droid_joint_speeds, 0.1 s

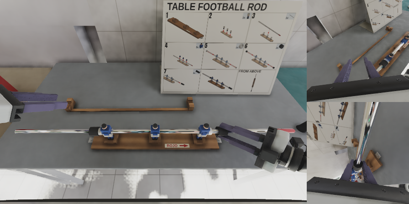R joints -38 34 23 118 -74 52 36, 369 -261 888, 62 71 -35, -50 1 -87, 33. L joints -19 57 30 127 -100 70 -15, 432 332 988, 58 -40 -71, -57 -82 0, 48. Torso joints 389. Base. Head 0 52. Camera 145 0 1351, 62 0 -79, 0 -100 0

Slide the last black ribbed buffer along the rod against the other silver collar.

[0.01, -0.01, -0.13, 0.11, -0.14, -0.13, 0.11, 0.82, 0.00, 0.00, 0.00, 0.00, 0.00, 0.00, 0.00, 0.62, 0.000, 0.000, 0.000, 0.00, 0.00, 0.00]
